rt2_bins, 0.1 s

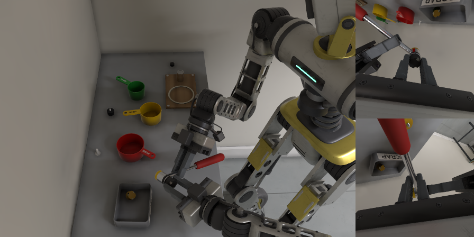R 467 -29 148, 67 38 -64, -28 93 26, 11. L 509 16 177, 28 -92 -26, 95 30 -5, 24. Base. Camera 749 478 991, -33 -59 -73, -88 48 0

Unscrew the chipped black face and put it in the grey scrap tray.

0 128 128 128 128 128 128 255 128 128 128 118 167 138 255 128 128 128
